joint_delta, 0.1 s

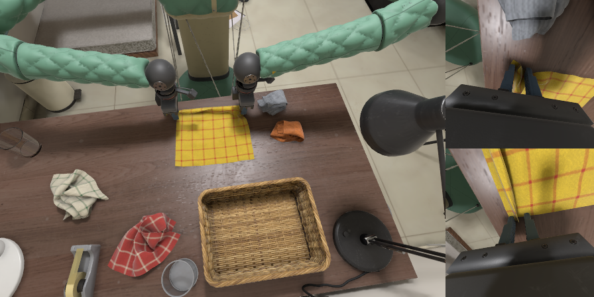R joints 83 47 -106 132 -109 77 -2, 525 -130 14, 0 0 -100, 100 0 0, 20. L joints 87 45 -111 132 72 -74 -1, 525 126 14, 0 0 -100, 100 0 0, 22. Torso joints 589. Base. Camera 997 16 740, -40 2 -92, 9 100 -1

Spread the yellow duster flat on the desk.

R498501499504500501503508 L499501498505496501505508 B500500500
